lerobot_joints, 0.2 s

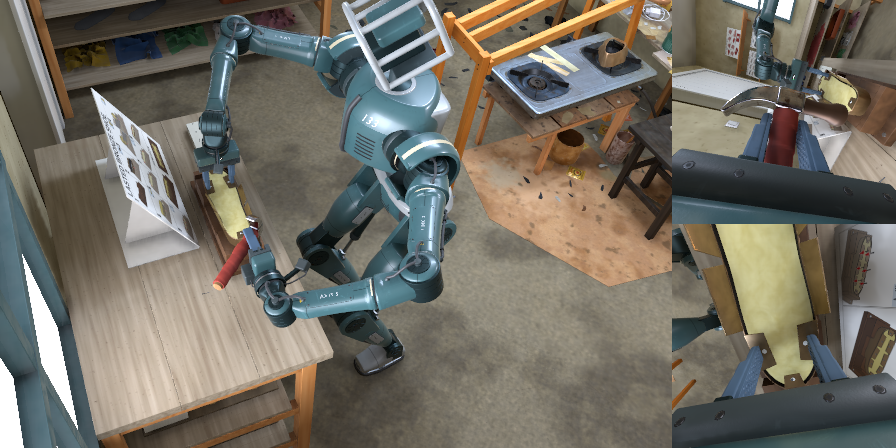R joints 100 32 -106 99 -83 79 -25, 462 -121 106, 0 0 -100, 100 0 0, 56. L joints 97 63 -113 84 9 71 165, 484 208 251, -1 -100 -4, -4 4 -100, 30. Torso joints 353. Base. Camera 763 1140 1476, -30 -57 -77, -91 40 7
{"right_j1.pos": 100.0, "right_j2.pos": 32.3, "right_j3.pos": -105.6, "right_j4.pos": 98.9, "right_j5.pos": -82.9, "right_j6.pos": 78.9, "right_j7.pos": -25.3, "right_grip.pos": 51, "left_j1.pos": 97.3, "left_j2.pos": 62.6, "left_j3.pos": -113.4, "left_j4.pos": 84.1, "left_j5.pos": 8.9, "left_j6.pos": 70.7, "left_j7.pos": 165.5, "left_grip.pos": 28, "t1.pos": 353.1, "forward.pos": 0.0, "left.pos": 0.0, "turn_left.pos": 0.0}

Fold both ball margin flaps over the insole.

{"right_j1.pos": 100.2, "right_j2.pos": 32.3, "right_j3.pos": -105.5, "right_j4.pos": 99.1, "right_j5.pos": -82.8, "right_j6.pos": 79.0, "right_j7.pos": -25.1, "right_grip.pos": 87, "left_j1.pos": 97.3, "left_j2.pos": 62.6, "left_j3.pos": -113.3, "left_j4.pos": 84.2, "left_j5.pos": 9.1, "left_j6.pos": 70.7, "left_j7.pos": 165.5, "left_grip.pos": 0, "t1.pos": 353.0, "forward.pos": -0.1, "left.pos": -0.1, "turn_left.pos": 0.0}
